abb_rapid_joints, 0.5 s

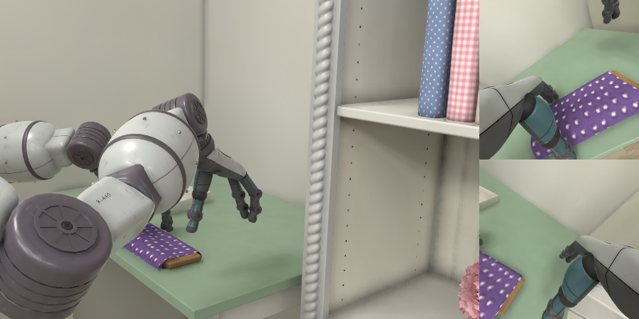R joints 69 34 -49 94 33 -78 42, 827 -160 120, 0 0 -100, 100 1 0, 119, tips 21 -14 152, 30 130 154, 5 130 154. L joints 63 31 -56 98 22 -77 55, 768 91 29, 0 0 -100, -100 -4 0, 119, tips 21 14 152, 30 -129 153, 6 -130 154. Torso joints 507. Base. Camera 199 -1045 496, 59 78 -22, 80 -60 2
T_ROB_R: MoveAbsJ [68.7,33.8,-48.6,93.8,32.7,-77.6,41.6], vmax, fine, tool0;
T_ROB_R: g_MoveTo 119.0;
T_ROB_R: Set_thumb [21.1,-13.9,151.8];
T_ROB_R: Set_index [30.0,129.7,153.6];
T_ROB_R: Set_middle [5.5,129.9,154.4];
T_ROB_L: MoveAbsJ [62.7,31.1,-55.6,97.8,22.4,-76.9,54.6], vmax, fine, tool0;
T_ROB_L: g_MoveTo 119.0;
T_ROB_L: Set_thumb [21.3,13.6,151.8];
T_ROB_L: Set_index [29.7,-129.3,153.3];
T_ROB_L: Set_middle [5.8,-130.3,154.3];
Set_torso [506.5];
Set_base [0.0,0.0,0.0];

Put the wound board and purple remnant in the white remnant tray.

T_ROB_R: MoveAbsJ [68.7,33.8,-48.7,93.7,32.7,-77.5,41.6], vmax, fine, tool0;
T_ROB_R: Set_thumb [21.2,-13.2,152.2];
T_ROB_R: Set_index [30.3,130.2,153.2];
T_ROB_R: Set_middle [5.5,130.2,154.4];
T_ROB_L: MoveAbsJ [62.0,30.9,-55.8,97.0,21.6,-75.7,54.7], vmax, fine, tool0;
T_ROB_L: Set_thumb [21.2,13.1,152.3];
T_ROB_L: Set_index [29.8,-129.3,153.2];
T_ROB_L: Set_middle [5.7,-131.0,155.2];
Set_base [0.0,-0.1,0.0];
